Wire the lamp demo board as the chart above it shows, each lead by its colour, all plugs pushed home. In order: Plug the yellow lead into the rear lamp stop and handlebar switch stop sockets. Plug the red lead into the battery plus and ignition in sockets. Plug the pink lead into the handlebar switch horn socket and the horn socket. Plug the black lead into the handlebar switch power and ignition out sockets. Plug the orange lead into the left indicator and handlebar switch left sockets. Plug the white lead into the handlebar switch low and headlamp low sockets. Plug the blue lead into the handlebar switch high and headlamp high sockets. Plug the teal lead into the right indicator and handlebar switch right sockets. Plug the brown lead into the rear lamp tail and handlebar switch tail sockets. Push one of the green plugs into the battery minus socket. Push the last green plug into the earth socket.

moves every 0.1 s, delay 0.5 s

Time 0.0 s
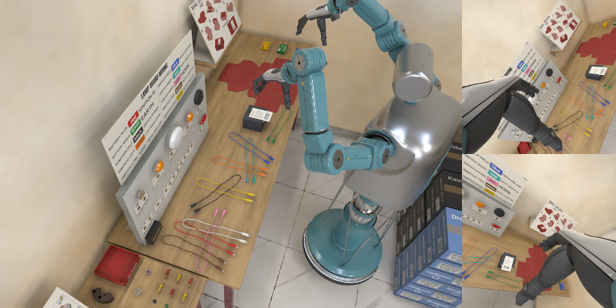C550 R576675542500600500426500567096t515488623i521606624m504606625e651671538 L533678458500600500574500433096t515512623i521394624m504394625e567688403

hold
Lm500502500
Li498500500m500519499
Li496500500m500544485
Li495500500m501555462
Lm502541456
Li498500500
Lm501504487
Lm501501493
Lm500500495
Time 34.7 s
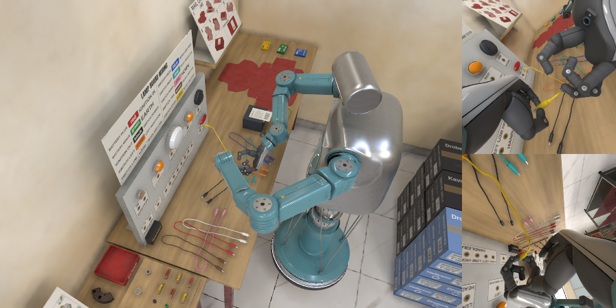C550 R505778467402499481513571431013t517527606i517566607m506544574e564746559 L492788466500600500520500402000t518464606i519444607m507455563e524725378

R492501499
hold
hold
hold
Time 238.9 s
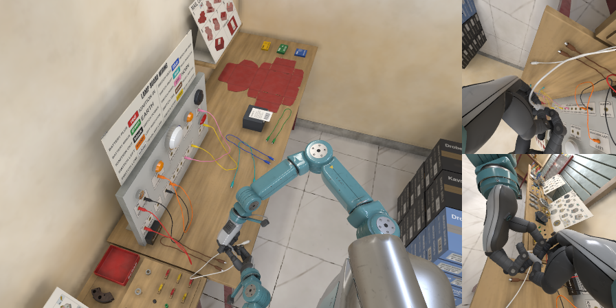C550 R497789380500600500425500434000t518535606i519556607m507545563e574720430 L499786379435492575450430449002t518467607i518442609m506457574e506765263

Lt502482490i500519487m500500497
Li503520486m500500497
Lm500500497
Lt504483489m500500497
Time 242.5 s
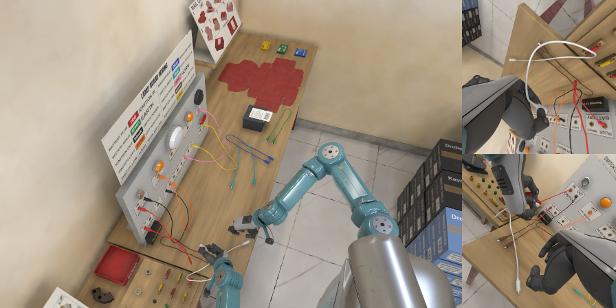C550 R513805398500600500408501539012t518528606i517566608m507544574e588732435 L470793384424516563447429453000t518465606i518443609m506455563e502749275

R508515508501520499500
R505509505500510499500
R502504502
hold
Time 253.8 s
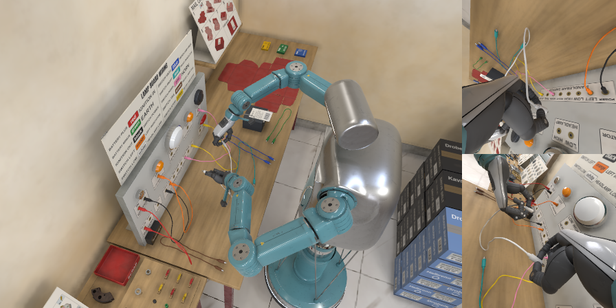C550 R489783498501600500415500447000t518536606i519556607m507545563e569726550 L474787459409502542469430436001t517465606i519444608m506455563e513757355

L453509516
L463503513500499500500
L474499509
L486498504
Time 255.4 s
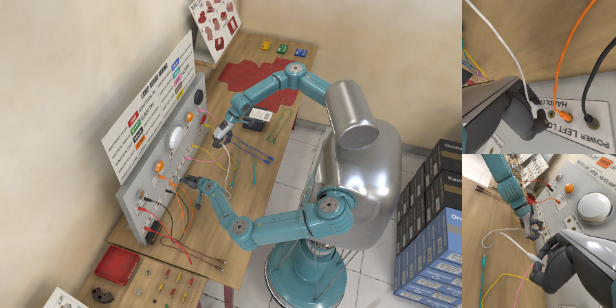C550 R489785498500600500415500447000t518536606i519556607m507545563e569727550 L443808470407503536472430435002t518466607i519445608m506454562e512761379

L495501503500503502500
L494501504500504502500
Rt502512495 L494501503501503501500
L494500502501502501500
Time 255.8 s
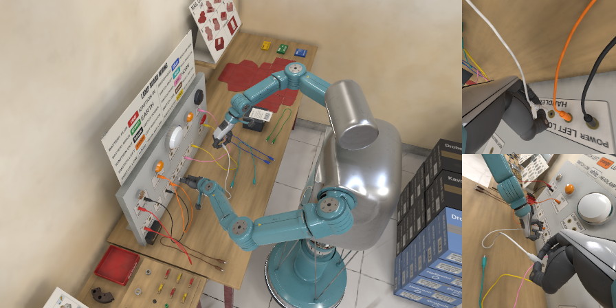C550 R489785498500600500415500447000t518536606i519556607m507545563e569727550 L443808470407503536472430435002t518466607i519445608m506454562e512761379

L495500501
L496500501
L496500501
L495500501
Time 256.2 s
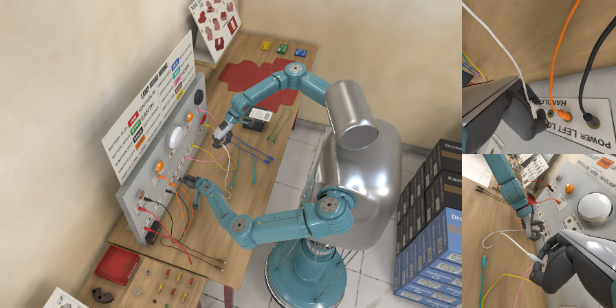C550 R489785498500600500415500447000t518536606i519556607m507545563e569727550 L441808472408501540471429435002t518466607i519445608m506454563e511761381

L494500501t502489495i503513491
R499500500 L493500501t502487494i503515490
L493500501t502485493i504516489
L492500501t502483491i504518487
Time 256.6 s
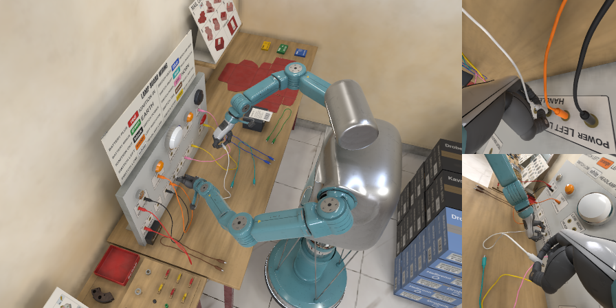C550 R489785498500600500415500447000t518536606i519556607m507545563e569727550 L439808472409500541471429436002t517466607i519445608m506454563e511760383

L490500501t502481491i504519486
L489500502t503482491
L489500502
L491500500t503481488i504518488
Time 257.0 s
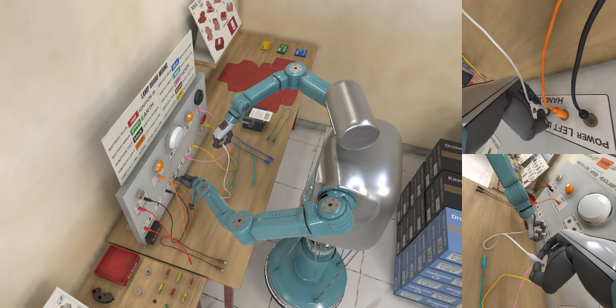C550 R489784498500600500415500447000t518536606i519556607m507545563e569727550 L438808472409500541471429435002t517466606i519445607m506454563e511760384

hold
hold
L495500500
L498500500
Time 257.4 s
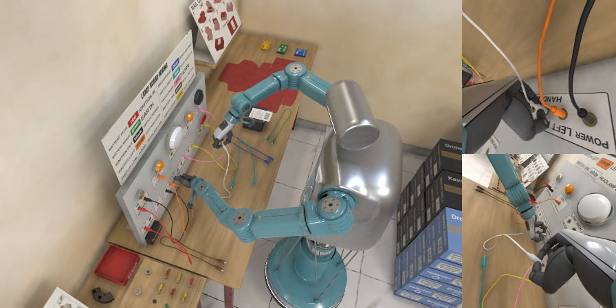C550 R490784498500600500415500447000t518536606i519556607m507545563e569727550 L437808473409500541471429436002t517466606i519445607m506454563e511759386

L500500500
L501500500
hold
Lt503484491i504515490m500500499
Lt502489494i502512493
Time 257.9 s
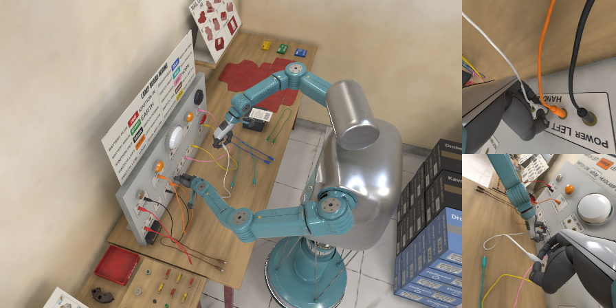C550 R489785498500600500415500447000t518536606i519556607m507545563e569727550 L437808473409501541471429436002t517466606i519444608m506454563e511759386

Lt502492495i502509495
hold
Lt501491495
L500501500i500510494
L500502499i501511494m500500501
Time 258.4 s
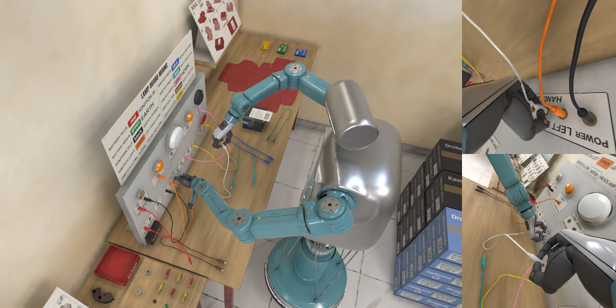C550 R489785498500600500415500447000t518536606i519556607m507545563e569727550 L437808473409500541471429436001t517466607i519444608m506454562e511759385

Lt502490495
Lt502489494i503512493
L500501500t502487493i503513491
Lt502485491i503515489
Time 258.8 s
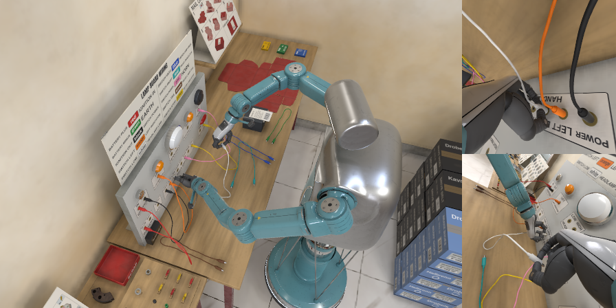C550 R489785498500600500415500447000t518536606i519556607m507545563e569727550 L437808473409500541471429436002t517466606i518444608m506454562e511759385

Lt501492496i502508495
Lt499500500i500501500
Lt500501500i499499500
Lt500502500i499498500
L500500500t500503500i499498499
Lt501503501i500497500
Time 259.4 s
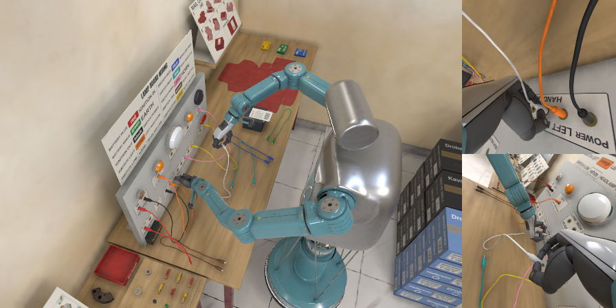C550 R489785498500600500415500447000t518536606i519556607m507545563e569727550 L437808473409500541471429435002t517466606i519444608m506454563e511759385

L500500500t500508501i499491500m500501504
Lt500506501i499492500m500502507
Lt500502499i499494499m500502507
Lm500501507
hold
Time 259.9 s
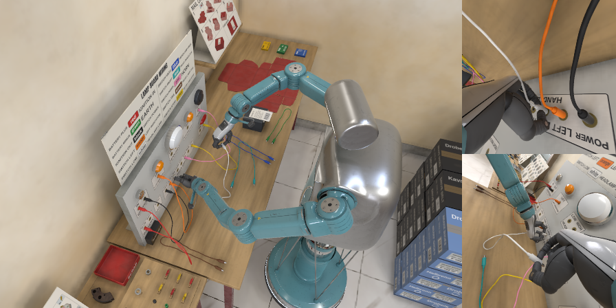C550 R489785498500600500415500447000t518536606i519556607m507545563e569727550 L437808473409501541471429436006t517469607i518441608m506454563e511760385

Lm500500503
L508497500
L521493500
L534485498
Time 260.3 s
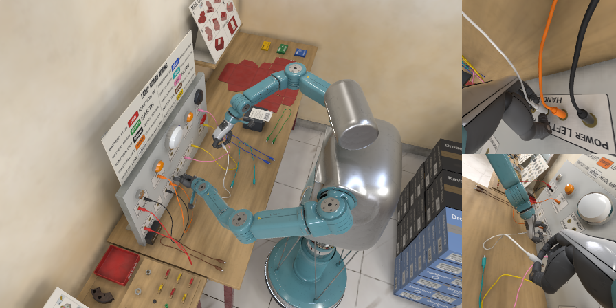C550 R489785498500600500415500447000t518536606i519556607m507545563e569727550 L437808473409501541471429435014t517474607i517433608m506457571e511760385

L545476496500501500500
L549468493500503500500
L548461491500506500500
R505499503500499500500 L548460495500509500500
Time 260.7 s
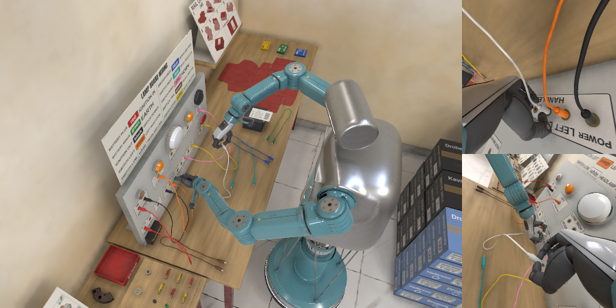C550 R489785498500600500415500447000t518536606i519556607m507545563e569727550 L441807473409501541471429436013t517473607i517433608m506457574e511760382

R515498507500496501500 L550463505500510500500
R524497512500494501500 L552470517500511500500
R530497515500492500500 L553477527500511501500
R529497514500492499500 L553483532500511500500
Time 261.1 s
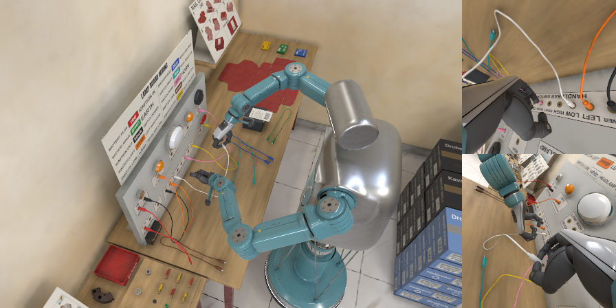C550 R489785498500600500415500447000t518536606i519556607m507545563e569727550 L462794470411501545468429437013t517473607i517433608m506457574e510757367

R524497512500492499500 L552485534500511500500
R515498508500494500500 L550486533500511500500
R506499503 L547487531501511500500
R501500500 L539488525501509500500
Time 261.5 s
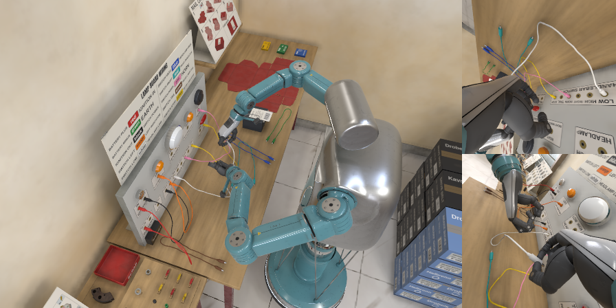C550 R498783503499600500420499440000t518536606i519556607m507545563e577727556 L484781477419501558459429443013t517473607i517433608m506457574e508752366

L529492518500507500500
L518495511
L507498505
hold
